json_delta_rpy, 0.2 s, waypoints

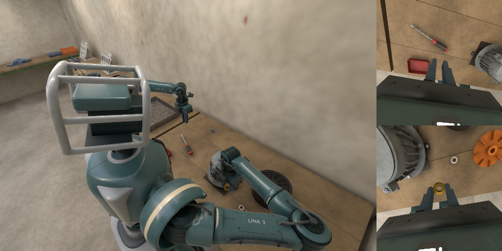R 342 -154 156, 0 2 -100, -1 -100 -2, 29. L 457 276 255, 1 -1 -100, 1 -100 1, 15. Base. Camera -29 -423 869, 46 64 -61, 76 -64 -10

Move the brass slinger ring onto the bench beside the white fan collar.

{"right": {"position": {"x": -17.0, "y": -18.9, "z": -57.0}, "rotation": {"roll": -0.5, "pitch": 0.0, "yaw": 0.5}, "grip": 0.00}, "left": {"position": {"x": 0.0, "y": 0.0, "z": -0.1}}, "base": {"forward": -0.1, "left": 0.0, "turn_left": 0.0}}
